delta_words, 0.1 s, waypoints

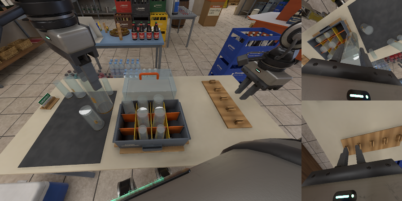R 359 289 274, 0 100 1, -4 -1 100, 22. L -159 170 208, -1 100 0, -79 0 61, 46. Base. Head -19 50. Camera 461, 0 77 64, 100 0 0

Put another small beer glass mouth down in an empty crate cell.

R left 1 tipaway 0 L right 56 down 30 near 1 tipaway 0 close 11 E501500
